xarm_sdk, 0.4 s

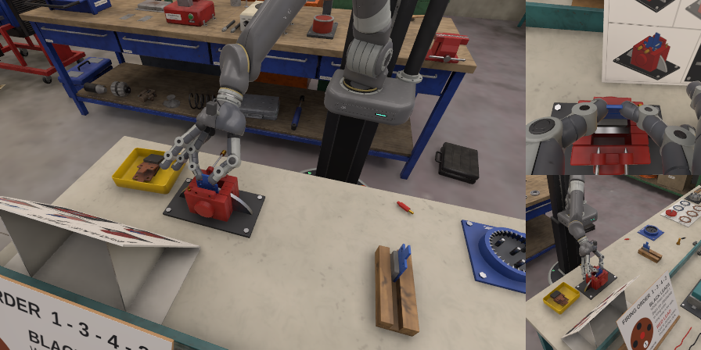R 664 -274 141, 75 0 -66, 5 -100 5, 13, tips 0 -19 175, 30 96 176, 0 18 177, -30 99 175. Base. Camera 1037 27 610, -64 -27 -72, -38 92 0
arm.set_servo_cartesian([664.4, -273.6, 141.3, 175.3, -48.8, 6.6])
arm.set_gripper_position(73)
arm.move_thumb(0.0, -18.6, 174.9)
arm.move_index(30.3, 95.5, 176.3)
arm.move_middle(0.0, 17.7, 177.0)
arm.move_ring(-30.3, 99.0, 175.1)
base.move(0.0, 0.0, 0.0)

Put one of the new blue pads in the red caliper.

arm.set_servo_cartesian([663.8, -273.3, 132.5, 175.3, -48.8, 6.6])
arm.set_gripper_position(0)
arm.move_thumb(0.0, 6.2, 162.9)
arm.move_index(30.3, 95.9, 175.7)
arm.move_middle(0.0, -19.5, 156.9)
arm.move_ring(-30.3, 98.9, 175.2)
